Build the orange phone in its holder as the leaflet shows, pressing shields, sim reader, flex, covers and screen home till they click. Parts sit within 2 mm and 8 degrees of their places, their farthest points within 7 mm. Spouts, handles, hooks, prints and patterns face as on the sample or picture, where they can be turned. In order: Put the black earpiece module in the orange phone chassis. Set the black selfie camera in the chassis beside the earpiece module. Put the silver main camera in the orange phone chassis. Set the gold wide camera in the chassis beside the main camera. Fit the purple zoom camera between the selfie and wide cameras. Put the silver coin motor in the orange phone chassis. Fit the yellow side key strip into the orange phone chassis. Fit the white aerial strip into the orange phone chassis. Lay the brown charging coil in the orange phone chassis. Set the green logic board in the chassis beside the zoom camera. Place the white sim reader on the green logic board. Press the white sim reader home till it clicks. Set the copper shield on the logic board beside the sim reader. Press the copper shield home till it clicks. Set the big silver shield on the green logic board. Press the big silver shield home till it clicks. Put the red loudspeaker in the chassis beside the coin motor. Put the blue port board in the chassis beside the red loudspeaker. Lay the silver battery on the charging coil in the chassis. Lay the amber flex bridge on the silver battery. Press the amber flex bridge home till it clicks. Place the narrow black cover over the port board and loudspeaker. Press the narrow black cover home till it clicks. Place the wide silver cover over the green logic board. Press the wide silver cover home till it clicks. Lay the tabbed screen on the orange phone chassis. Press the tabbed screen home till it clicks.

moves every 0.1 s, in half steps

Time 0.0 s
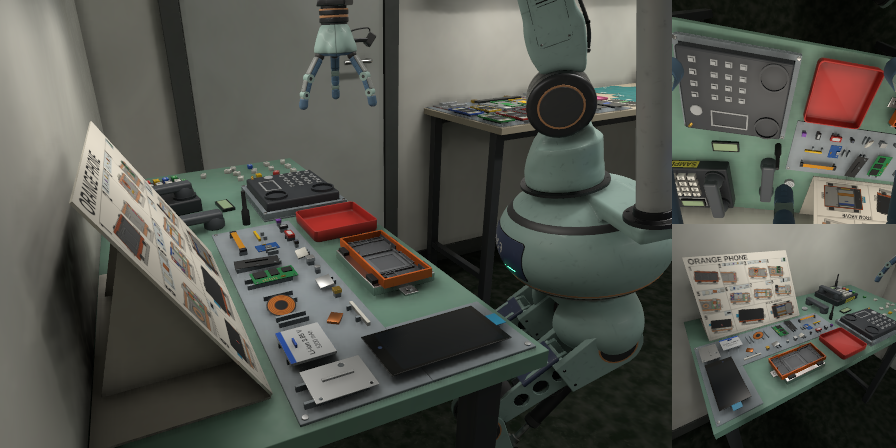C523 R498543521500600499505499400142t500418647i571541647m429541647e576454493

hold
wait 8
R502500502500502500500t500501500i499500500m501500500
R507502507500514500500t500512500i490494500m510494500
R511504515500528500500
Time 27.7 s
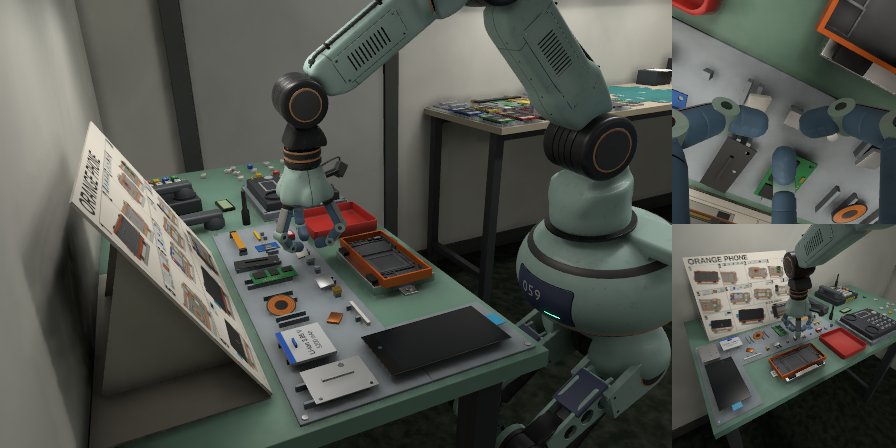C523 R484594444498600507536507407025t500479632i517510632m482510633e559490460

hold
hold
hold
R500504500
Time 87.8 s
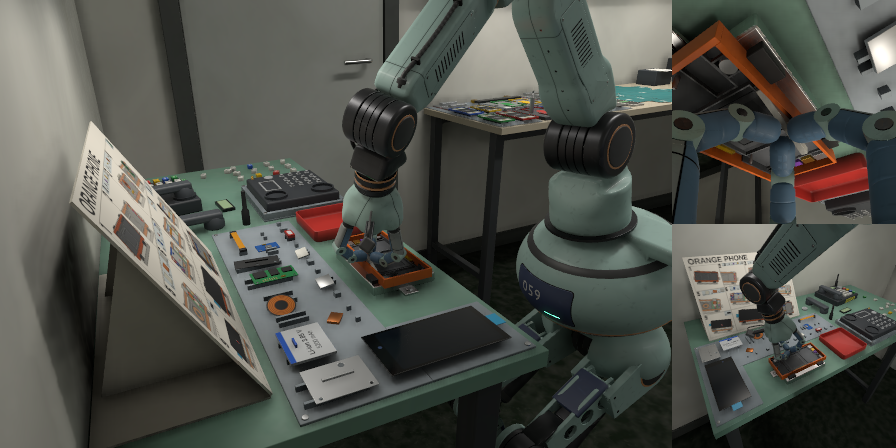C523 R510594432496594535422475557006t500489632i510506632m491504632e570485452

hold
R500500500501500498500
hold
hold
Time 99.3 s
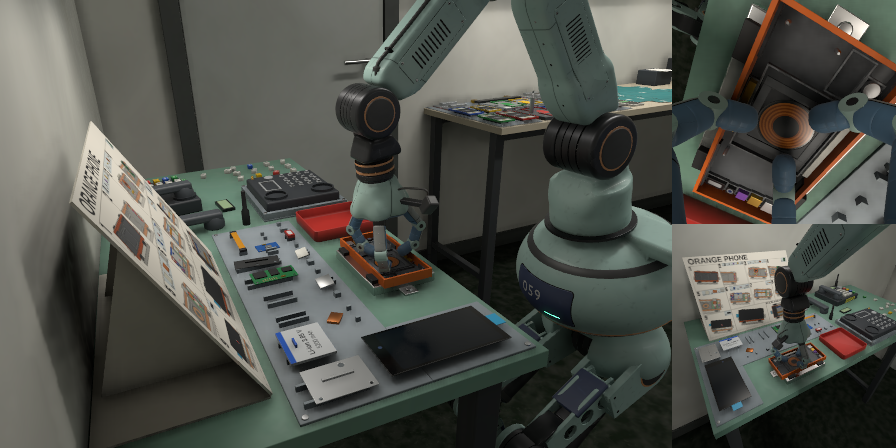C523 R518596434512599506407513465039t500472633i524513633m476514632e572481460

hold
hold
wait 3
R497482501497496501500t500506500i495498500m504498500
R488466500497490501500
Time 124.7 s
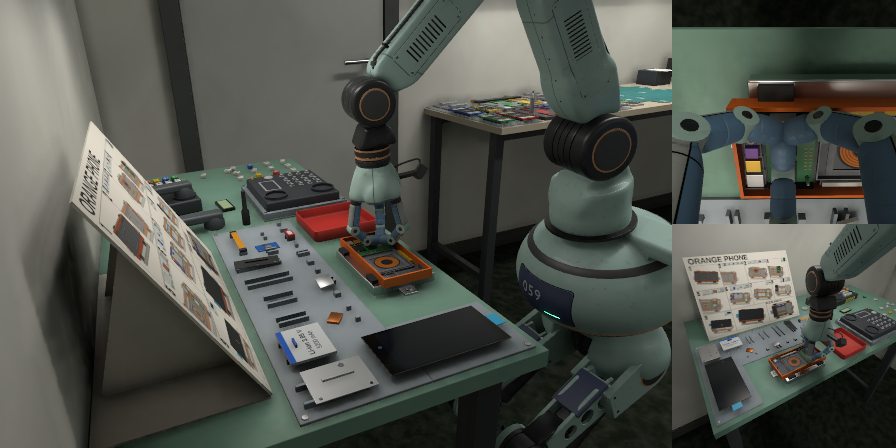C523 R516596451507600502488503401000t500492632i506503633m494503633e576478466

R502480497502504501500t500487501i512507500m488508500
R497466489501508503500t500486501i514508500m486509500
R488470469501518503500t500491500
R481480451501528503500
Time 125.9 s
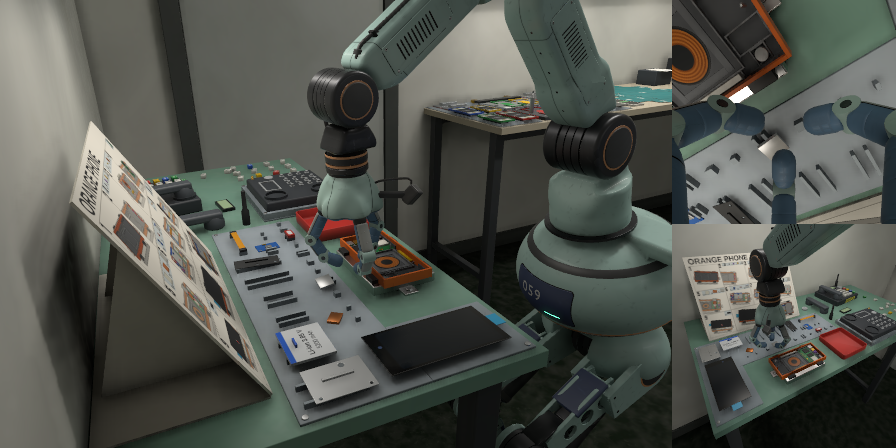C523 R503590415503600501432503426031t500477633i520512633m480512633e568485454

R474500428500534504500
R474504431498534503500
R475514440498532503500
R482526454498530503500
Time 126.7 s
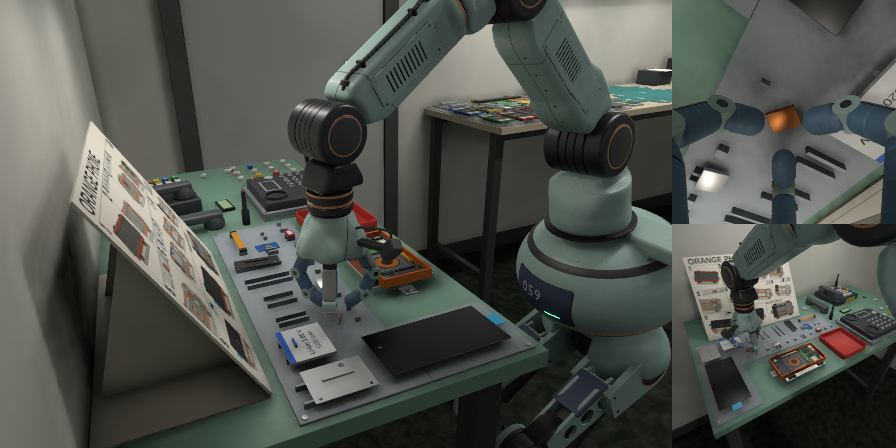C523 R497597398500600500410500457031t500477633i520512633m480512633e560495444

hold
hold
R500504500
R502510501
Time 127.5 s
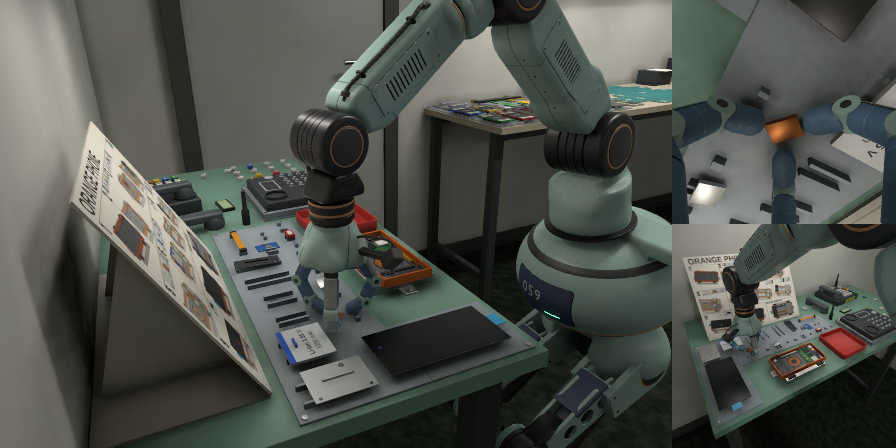C523 R497600398500600500410500456031t500477633i520512633m480512633e559496443

R500506500
hold
hold
Rt500506500i495497500m504498500
hold
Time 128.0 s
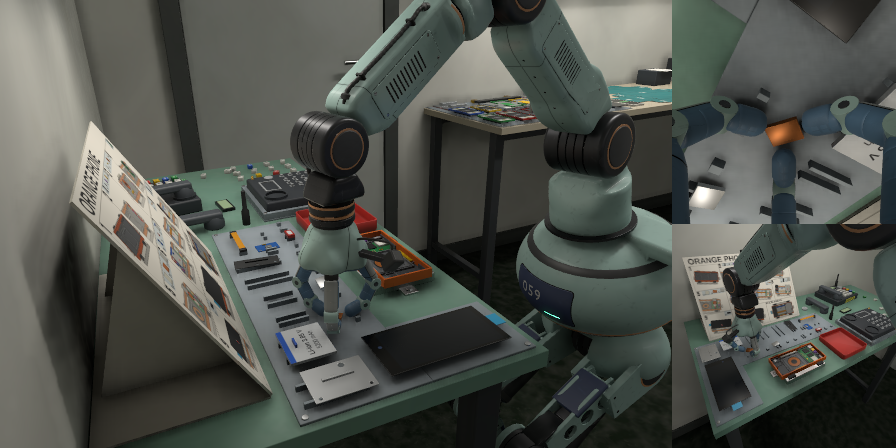C523 R497601398500600500410500456026t500480633i518510633m481511633e559497443

Rt500505500i495497500m504498500
Rt500504500i495497500m504497500
Rt500503500i495497500m504497500
Rt500500499i498499499m502499499
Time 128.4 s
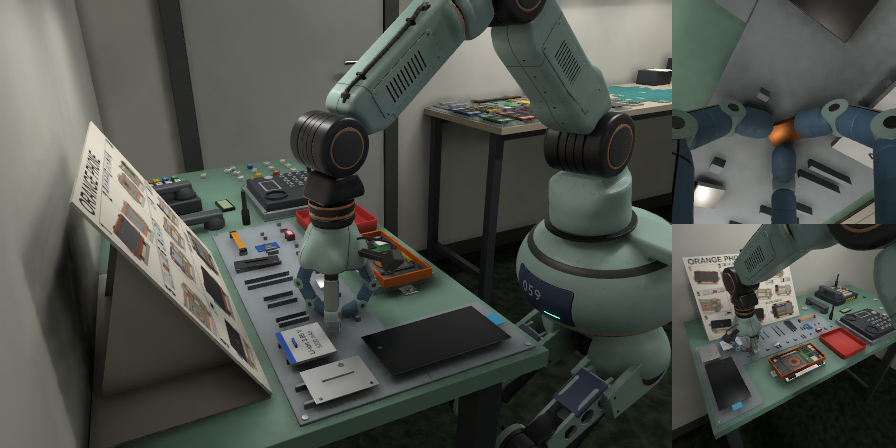C523 R497601398500600500410500456019t500483634i514508634m484510634e559496443

Rt500501497i496498496m504498496
hold
R500498500t500504498i497499498m504496497
R500480500i498499500
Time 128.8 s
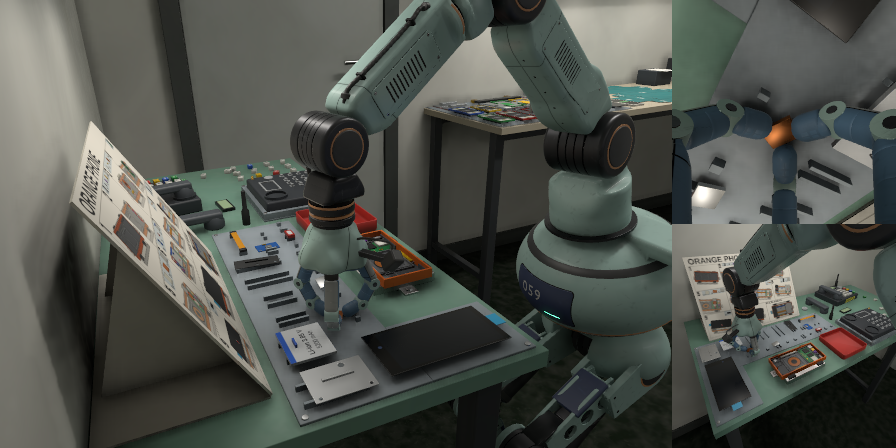C523 R497600398500600500410500456018t500482633i513507632m485510632e559496443

R501460505500498500500
R508450529500488500500m504496498
R516450554500478500500
R523470577500472500500
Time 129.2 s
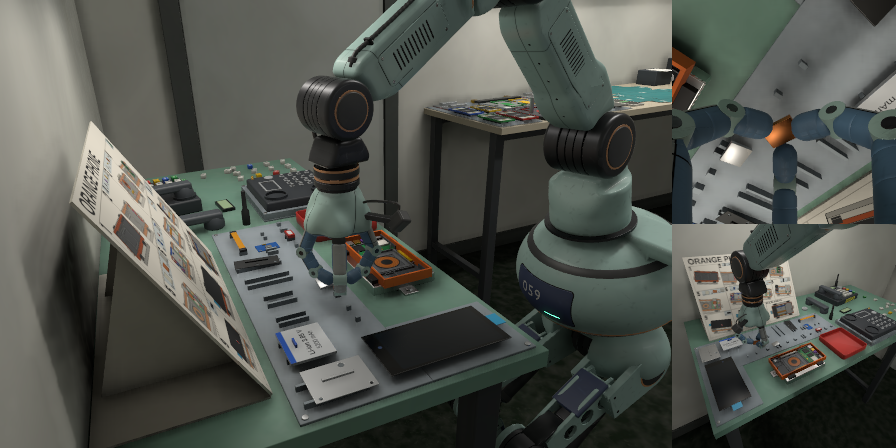C523 R499591404499600500414499449018t500483633i513507633m485510633e564490448

R526490591500470500500
R529500595501470498500
R529500595501470498500
R529500598501470498500m503495497
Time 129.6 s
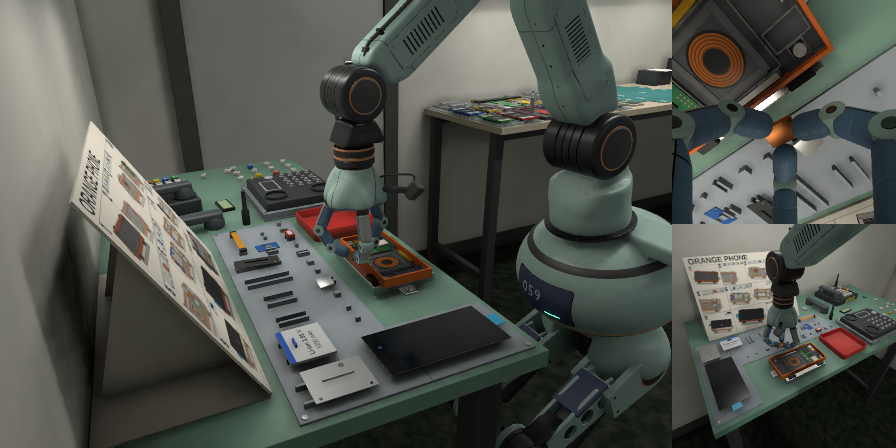C523 R506590428500600499430499428018t500483633i513507633m485510633e571482458

R529500595500472500500
R528502592500470500500
R526504584503470499500
R517514557503474499500
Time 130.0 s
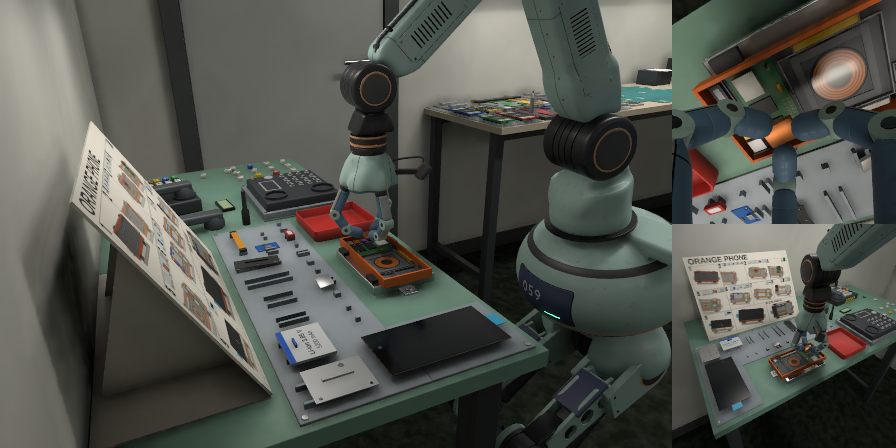C523 R511590445499600498446498416018t500482633i513507633m484510633e579477466

R509522531503478499500
R503516514
R501506503500496500500
R500500500
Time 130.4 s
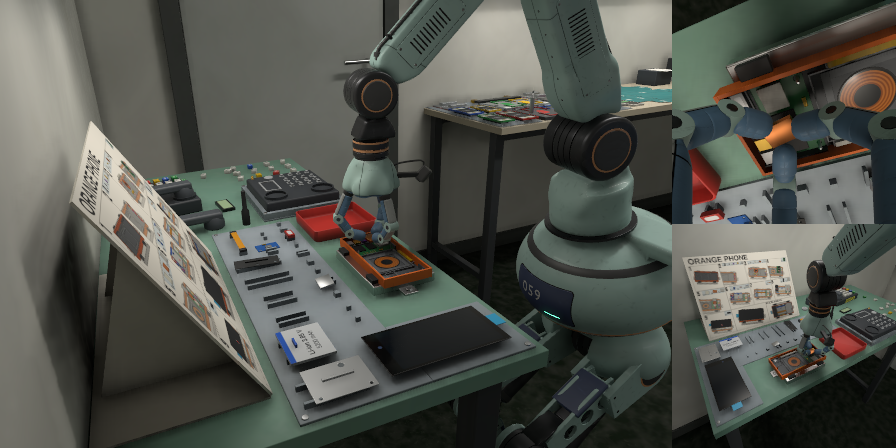C523 R512593449500600499455499411018t500482633i513507633m484510633e578477466

hold
R500500500500502500500
R501504498498508499500
R499508497496516500500
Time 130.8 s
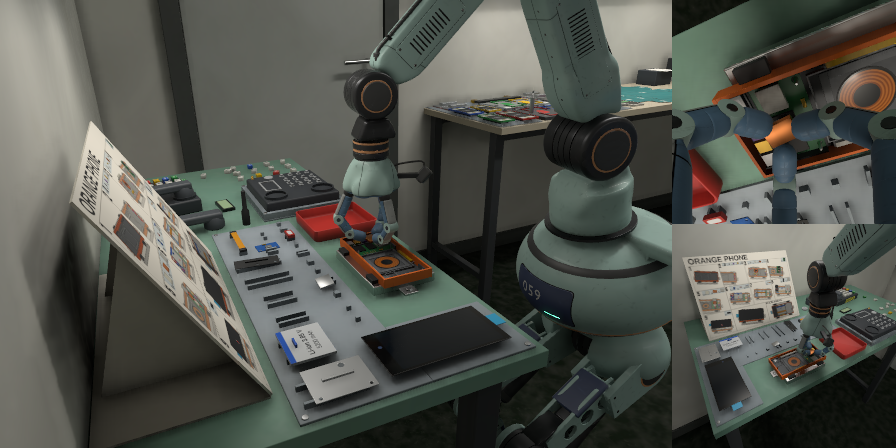C523 R512594449500600498451498413018t500482633i513507633m484510633e578477466

R499510497496520500500
R501510498496520500500i499498499m504495497
R501506498
R500502500498504499500
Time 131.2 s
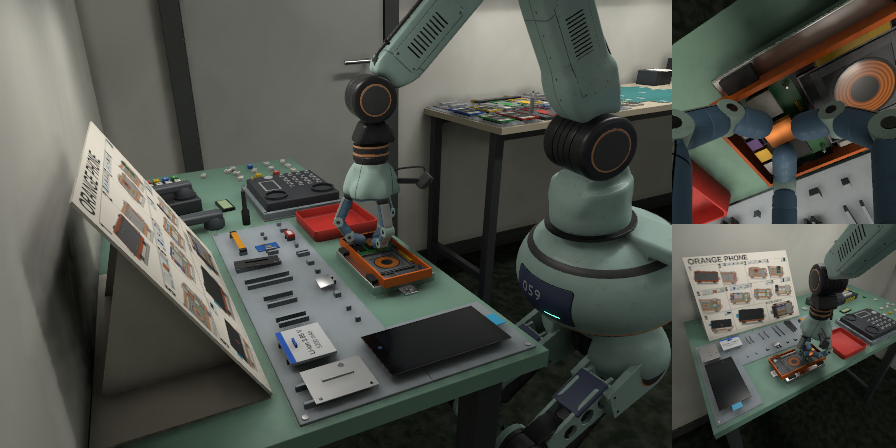C523 R512596449500600495442496419017t500482633i513507633m485510633e577477466

hold
hold
R500500500502500501500
R498500499503500502500
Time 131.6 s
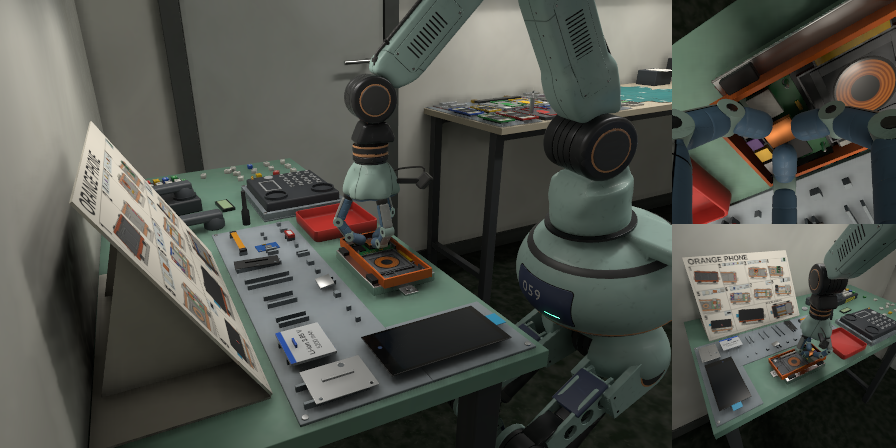C523 R512596449500600496442496419017t500482633i513507633m485509633e577477466

hold
hold
hold
Rt500502499i500499500m502497499
Rt500500499i499500500m501500500
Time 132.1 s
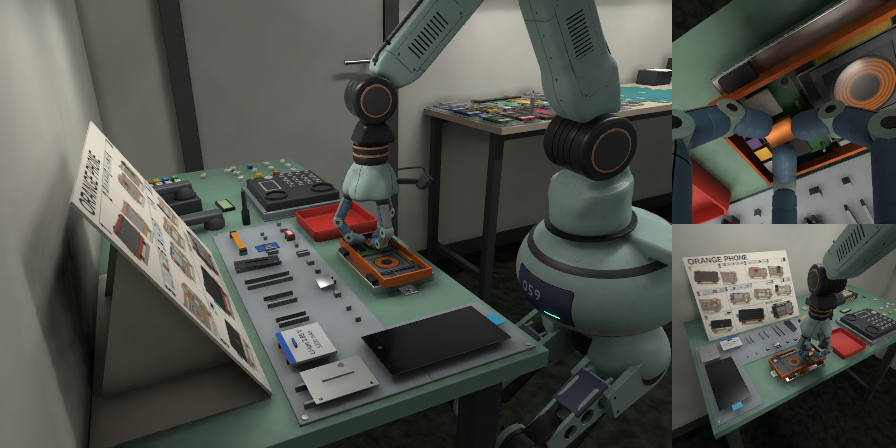C523 R512596449499600496441497419018t500482633i513507633m485509633e577477466

Rt500498500i502501500m498501500
Rt500495500i504503500m496502500
Rt500496500i506504500m497502500
Rt500498500i504503500m498501500
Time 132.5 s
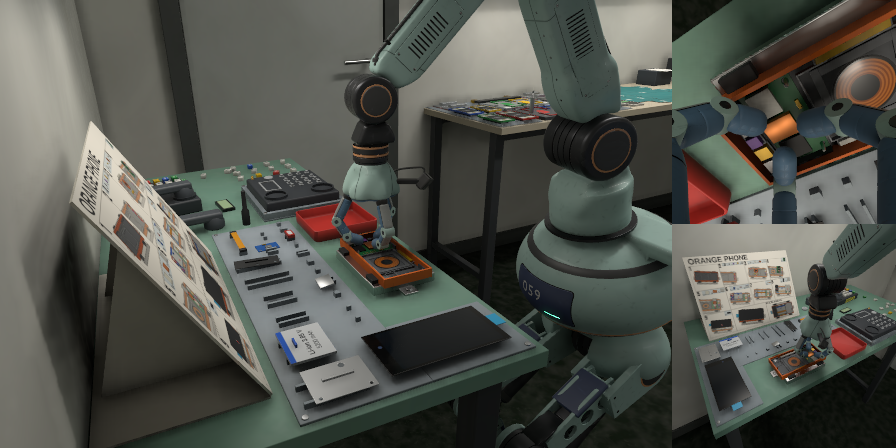C523 R512596449499600496441497419025t500478633i516509633m482511633e577477466

hold
hold
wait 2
R499498502503502499500t500506500i496498500m505497500
R498498503505504499500
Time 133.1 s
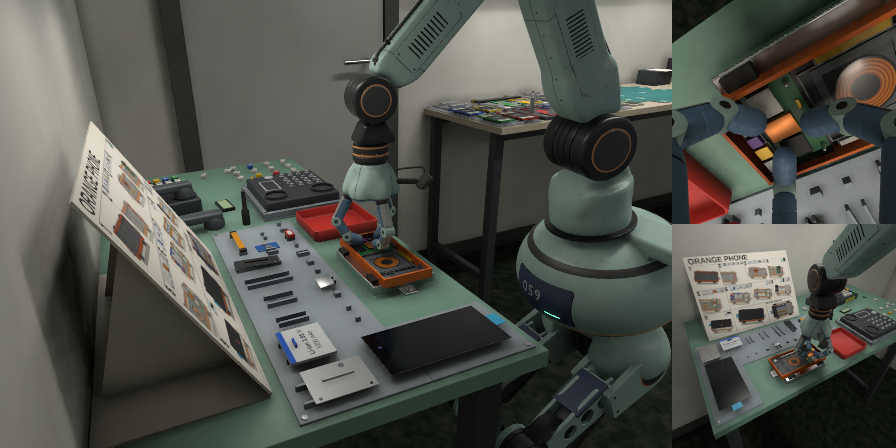C523 R512595449499600497441497419027t500478633i518510633m481511633e577477466

Rt500506500i496497500m505497500
Rt500504500i495497500m505497500
R500500500502500501500t500504500m505497500
Rt500504500i495498500m505497500
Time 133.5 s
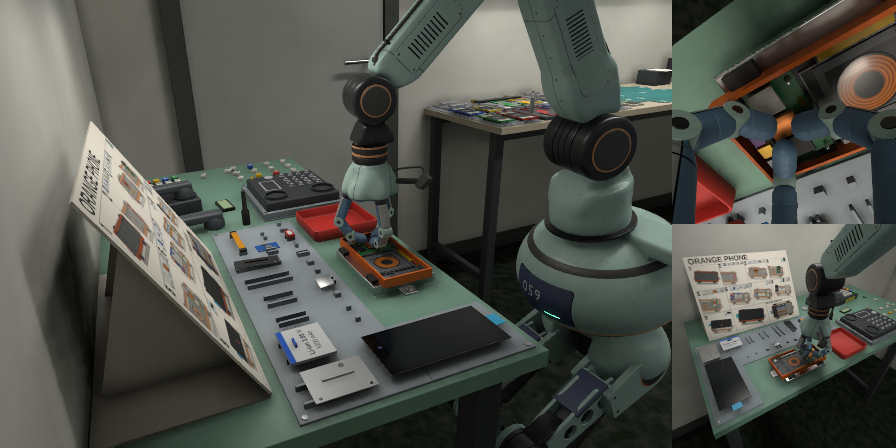C523 R512595449499600499440499420011t500486633i512507633m489507633e577478466

Rt500505499i495497499m505497499
Rt500505499i495497499m505497499
R500504500t500505500i496497500m505497500
R501508498t500505500i496498500
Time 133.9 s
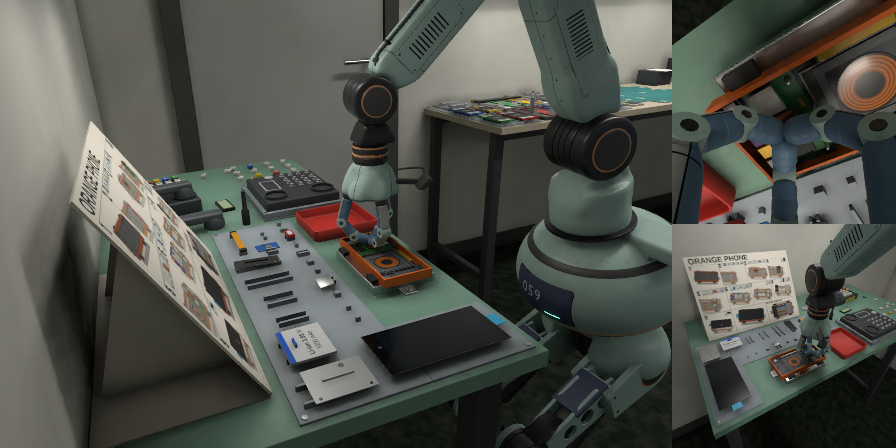C523 R512596449499600500440499420000t500492633i508504633m494504633e577478466

R501512498t500501499i498499499m502498498
R500514500t500503498i496498497m505497497
R500518500
R502518501
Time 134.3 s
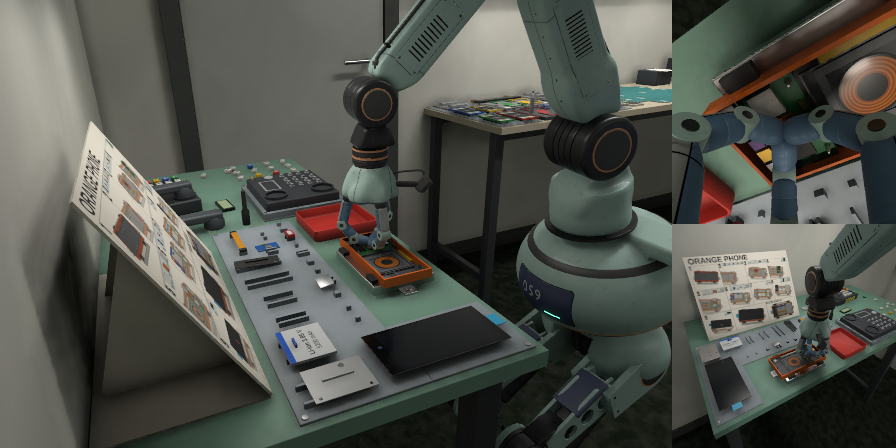C523 R511597449499600500440499420000t500492632i507504632m494504633e576478466

R503518499
hold
hold
R501506498t500501499i498499498m503498498
R501494498t500493500i505503500m495503500
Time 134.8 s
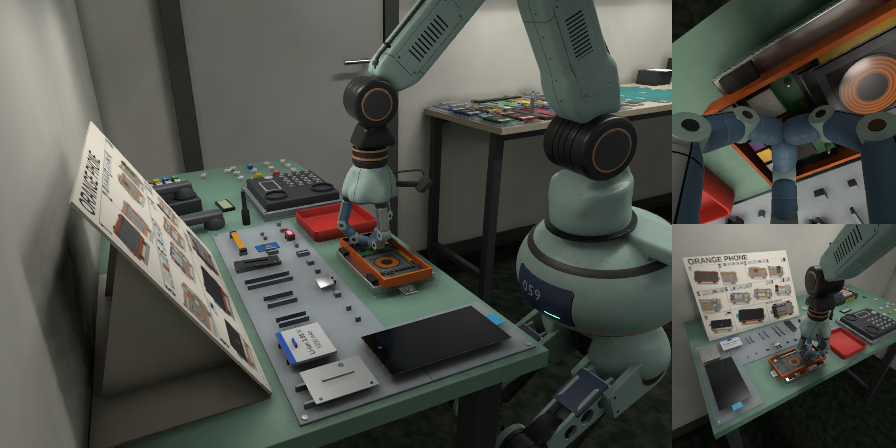C523 R511596449499600500440499420000t500492632i507504632m494504633e576478466

R500480496501502498500t500484501i513508500m486508500
R495466490503508499500t500483501i515509501m484509500
R478468470508516498500
R463480449513524498500t500495499
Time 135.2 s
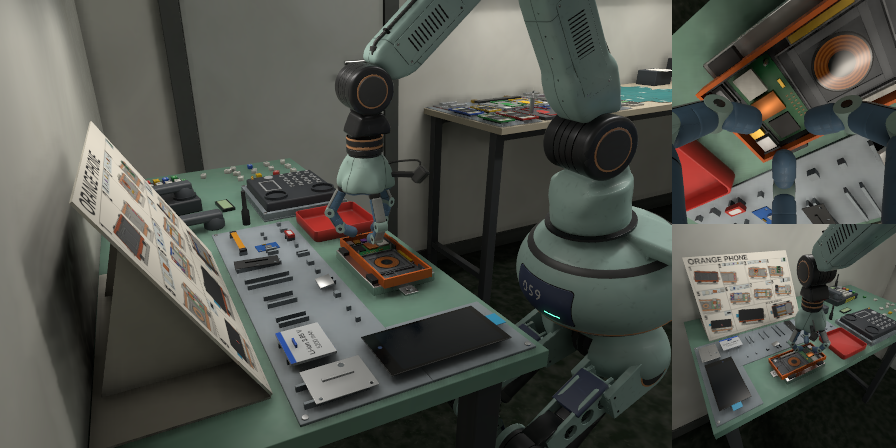C523 R509590445501600504433503426034t500474633i522512633m479512633e577478465

R454492434514528499500
R451498430514528499500
R451502430516528500500
R451504430515528502500
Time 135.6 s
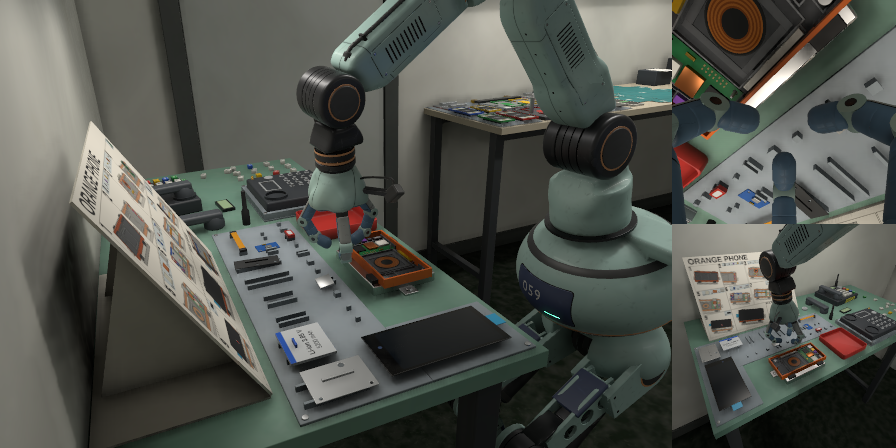C523 R498590430503599516419512443037t500473632i523513633m477513633e566486456

R455510435514528504500
R462516447514526504500
R476526471512522503500
R491530492510516504500
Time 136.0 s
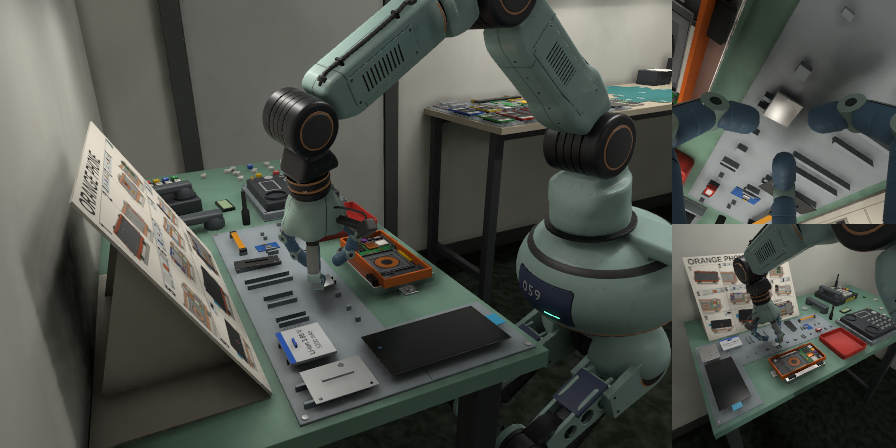C523 R491594421506597525410516460037t500473632i523513633m477513633e556497446

R499520502505508503500
hold
hold
hold
R499504502
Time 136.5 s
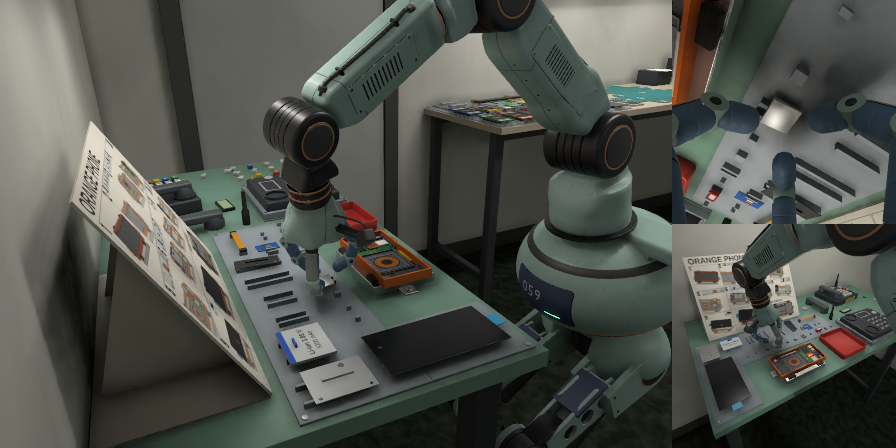C523 R491596421505596527409515463037t500473632i523513633m477513633e555498445

R501508503
R502514504
R502516504498502499500
R501514505
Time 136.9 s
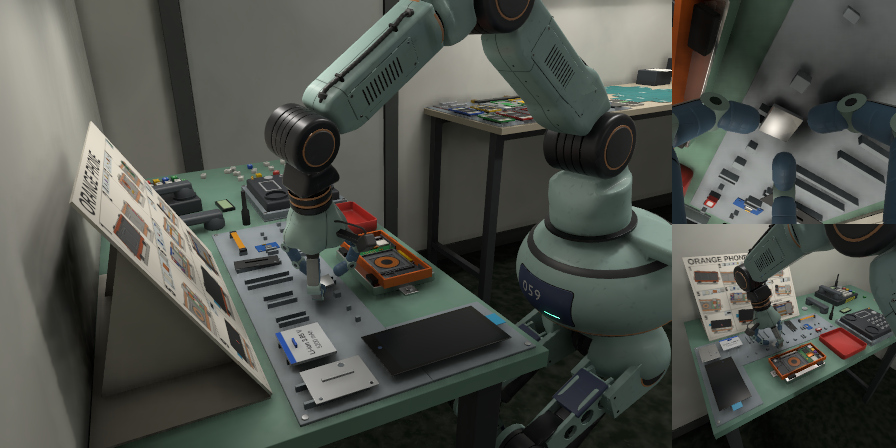C523 R492598422505596526408515463037t500473632i523513633m477513633e555499445

R501510503499500502500
hold
R500500500
hold
hold
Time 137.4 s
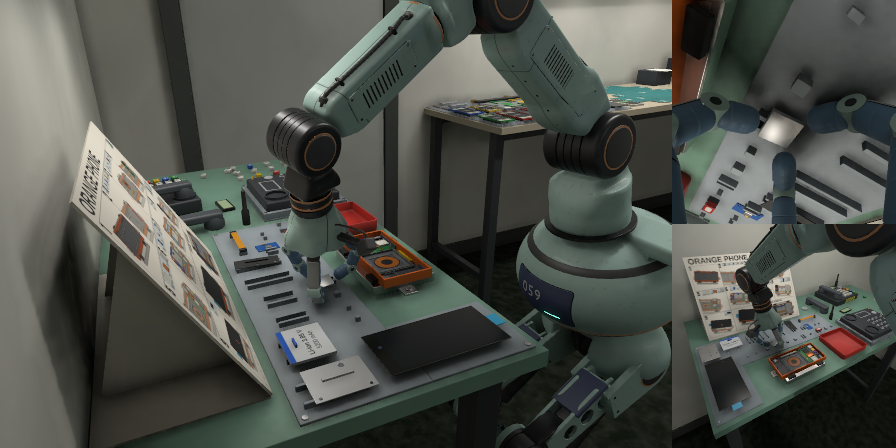C523 R492599422505597526408514463037t500473632i523513633m477513633e555499445

Rt500506500i495497500m504497500
hold
Rt500505500i495497500m504497500
Rt500503500i495497500m505498500
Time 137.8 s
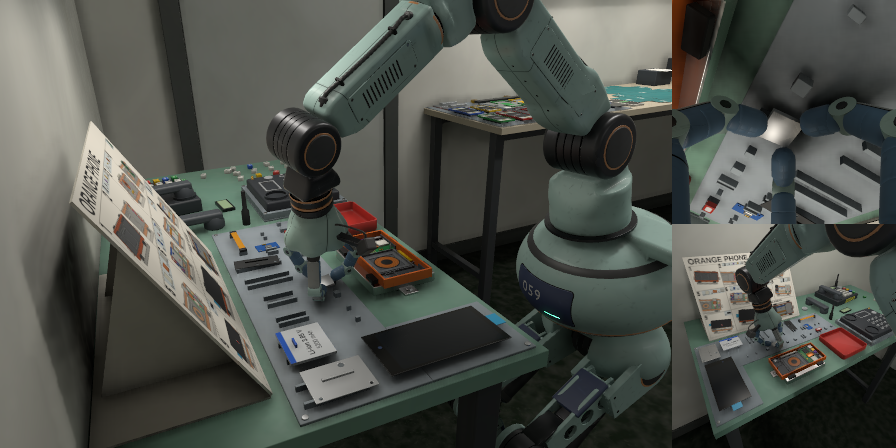C523 R492599422505597526408514463027t500479632i518510633m481511633e555499445

Rt500503500i495497500m505498500
Rt500500501i499500500m501500500
Rt500500499i496499497m503499498
Ri495498496m504498497
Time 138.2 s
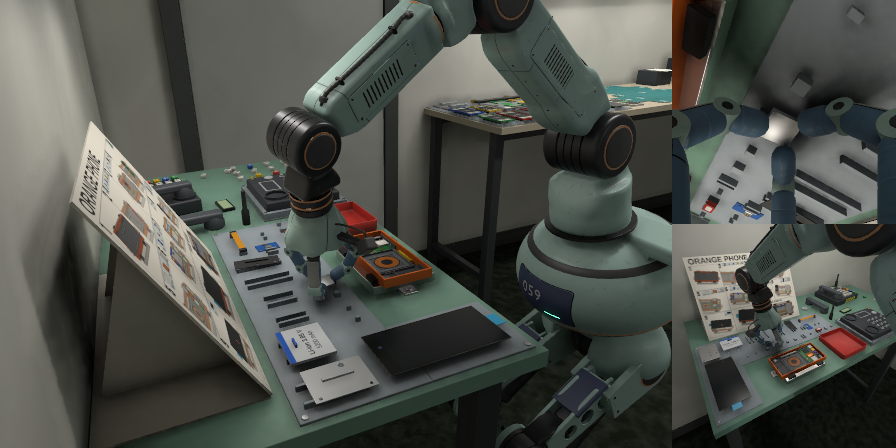C523 R492599422505597526408514463024t500480632i517509633m482510633e555499445

hold
Rt500501499
R500498500
R501482498
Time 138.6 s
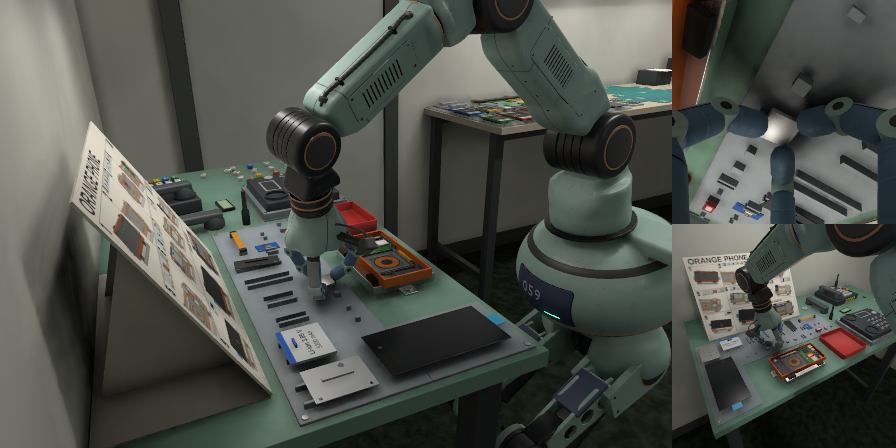C523 R492599422505596526408515463024t500479632i517509633m482509633e555499445

R504464498498500499500i496499498
R513456517492500502500
R527458544485500505500
R538474568482500503500
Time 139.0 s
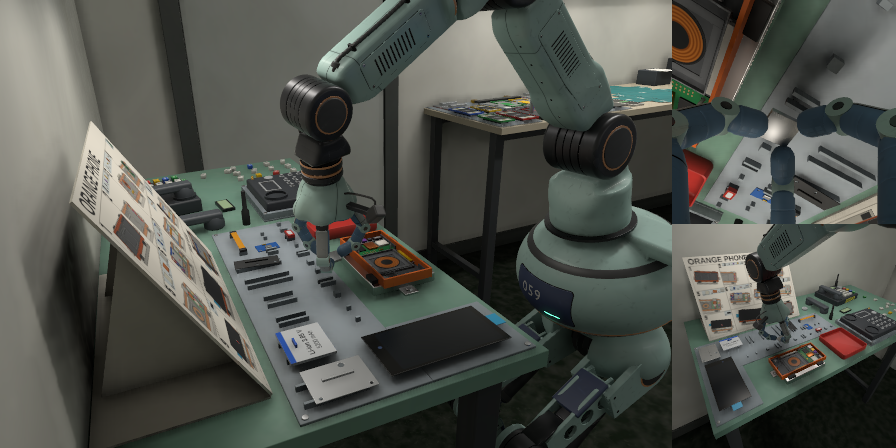C523 R496590428503598518408509462024t500479632i517509633m482509633e561491451

R543490580482500503500
R542500582482500503500
R540504573484500504500
R529514553484500504500
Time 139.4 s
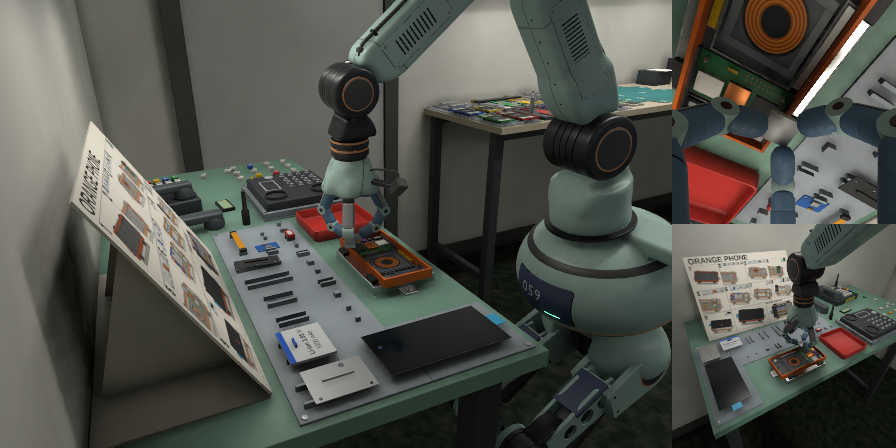C523 R504590443500600506408502461024t500479632i517509633m482509633e572480463

R517520529487500502500
R504516512495500501500
R501506503
hold
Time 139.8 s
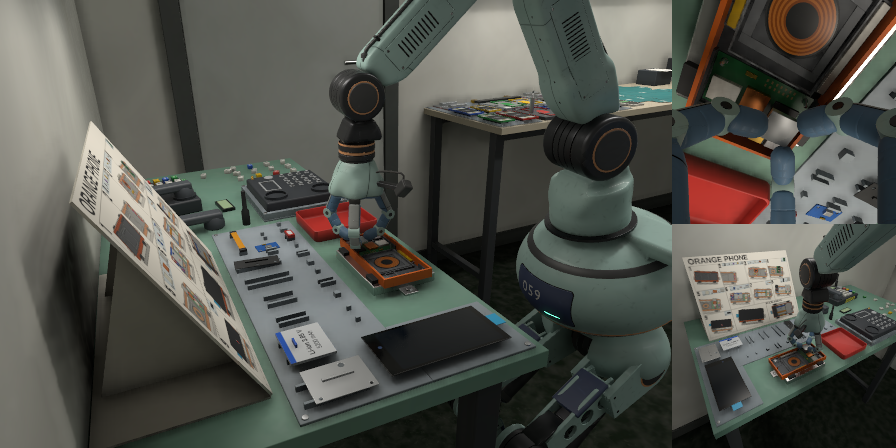C523 R506593446498600500408498461024t500479632i517509633m482509633e574479465

hold
R498504499
R498508499500498500500
hold
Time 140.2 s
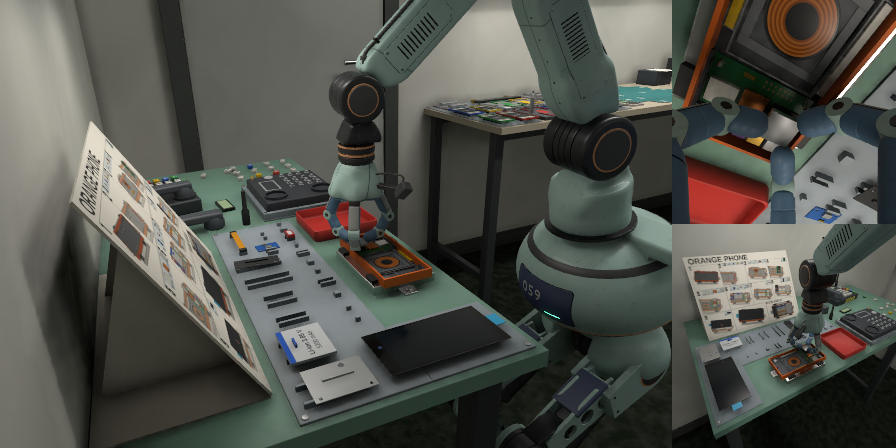C523 R505594446498600500408498460024t500479632i517509633m482509633e574479464

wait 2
Rt500501500i498499499m502499499
Rt500501500i499500500m501500500
Rt500498500i502501500m498501500
Rt500496500i503502500m497502500
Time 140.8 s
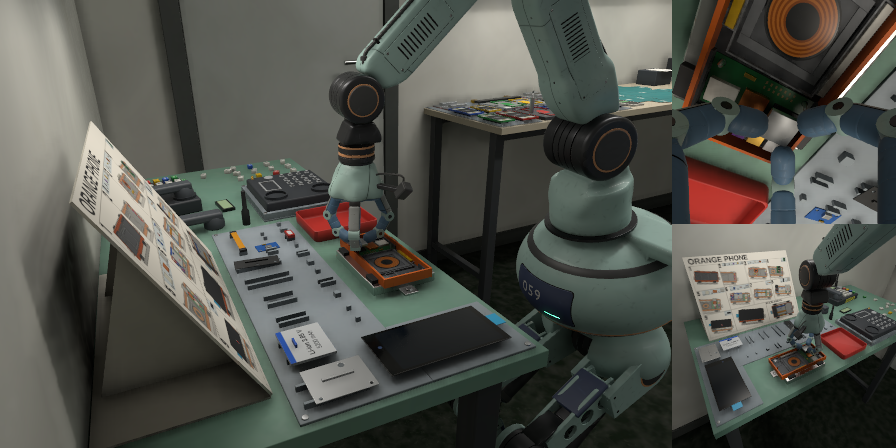C523 R506594446498600500408498460024t500479632i517509633m482509633e574479464

Rt500497500i504503500m497502500
hold
Rm499501500
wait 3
R502502501t500505501i495497500m505498500
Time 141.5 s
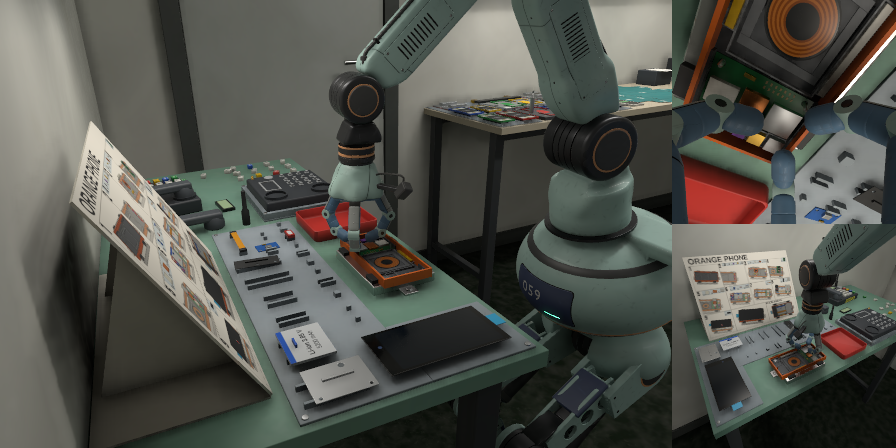C523 R506594446498600500408498460032t500476632i521512633m479512633e574479464

R503502502499500502500
R503502502498500503500t500505500i495497500m505498500
R503502502498502503500t500504500i495497500m505497500
R502502501498502503500t500503500i495497500m505497500
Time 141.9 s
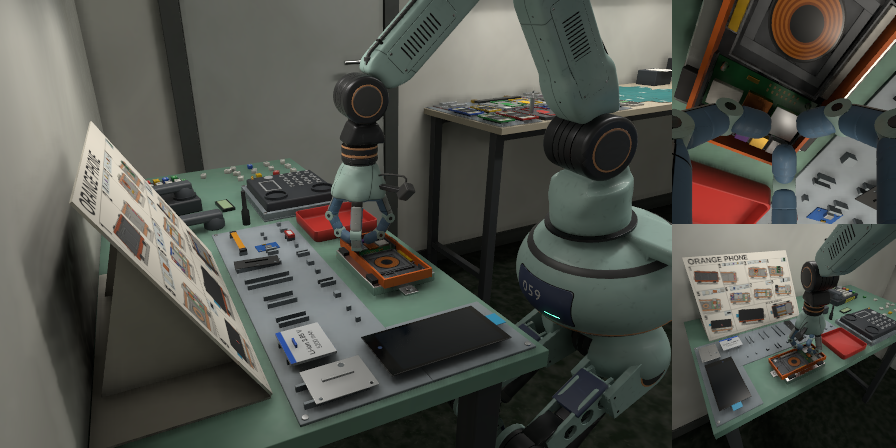C523 R506595447496600499408496461019t500482633i515509633m485509633e575479465

R503502502498500503500t500504500i495497500m505497500
R503502502498500503500t500504500i495497500m505497500
Rt500504500i495497500m505497500
R503500499499500502500t500505499i495497499m505497499
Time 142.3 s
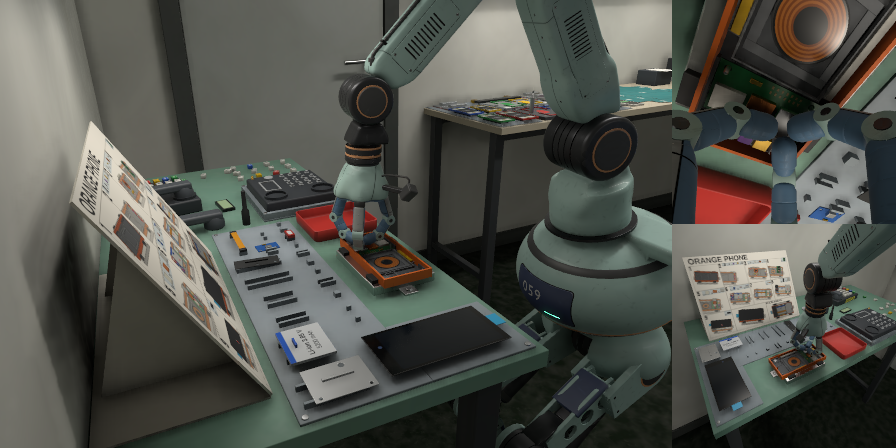C523 R507595447494600497408494461007t500487633i509505633m491506633e576478465

Rt500505499i495497499m505497499
R500504500t500505500i496498500m504497500
R500510500t500504501
R500512500t500505500i497499499
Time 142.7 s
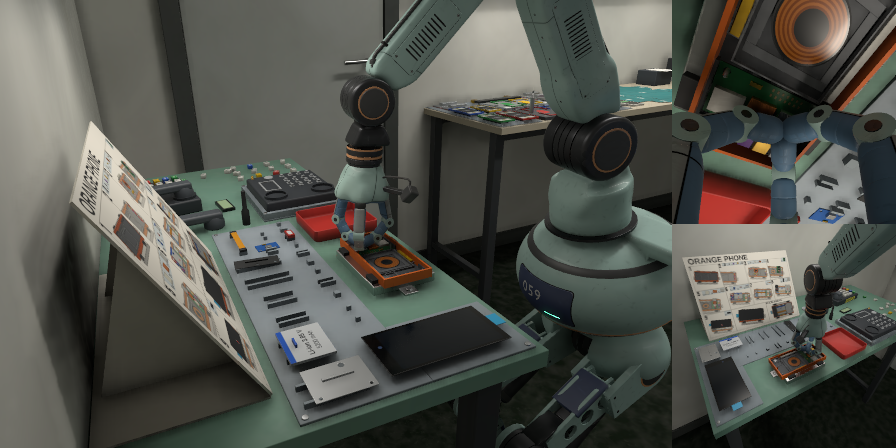C523 R507596447493600497408493461000t500492634i507503634m493503634e576478465

R500512500t500503498i495498497m505498497
R500516500i494497496m505497496
R500520500
hold
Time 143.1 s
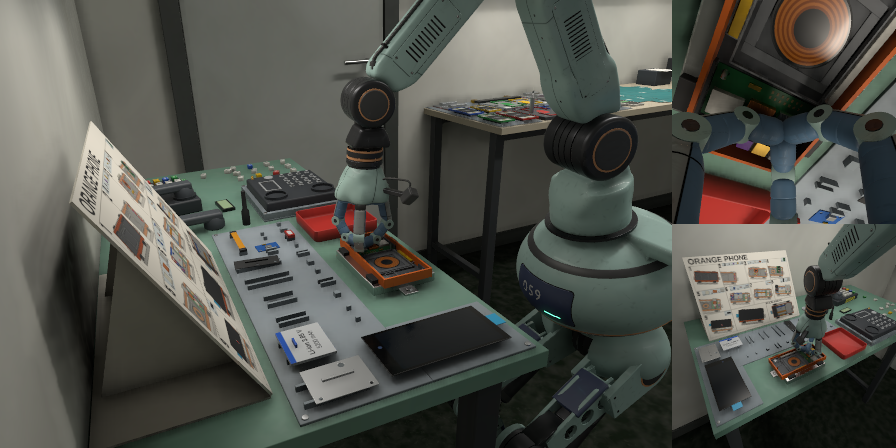C523 R507597447493600497408492461000t500492632i507503633m493503633e575478465

hold
R502506501
R502494501t500497500i500501499m500501499
R498480503500496500500t500487501i510507500m490506500
